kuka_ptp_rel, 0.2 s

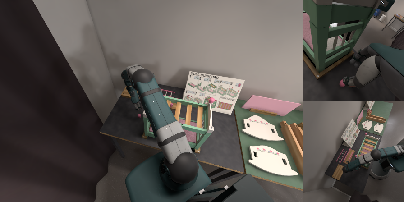R joints 1 62 66 88 -153, 562 -40 163, -4 -27 -96, -92 38 -7, 42, tips 15 19 124, 21 75 125, 4 76 125. Torso joints 727. Base. Camera 9 138 895, 57 -29 -77, -45 -89 0

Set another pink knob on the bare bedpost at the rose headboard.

PTP_REL {A1 -0.41, A2 6.43, A3 -3.92, A4 -1.11, A5 -8.89}
